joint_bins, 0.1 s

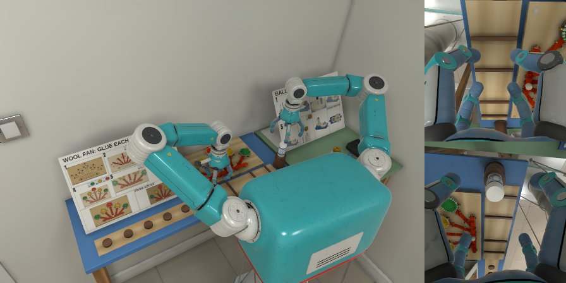R joints 111 62 -81 113 115 -88 -73, 400 -173 994, 0 0 -100, -82 57 0, 100, tips 0 -57 123, 57 0 123, 0 57 123, -57 0 123. L joints 119 64 -99 130 -69 69 133, 341 171 927, 0 0 -100, 63 78 0, 50, tips 0 32 123, 31 0 124, 0 -31 123, -32 0 124. Torso joints 337. Base. Camera -418 555 1834, 69 -32 -65, -41 -91 2

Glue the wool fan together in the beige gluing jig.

done
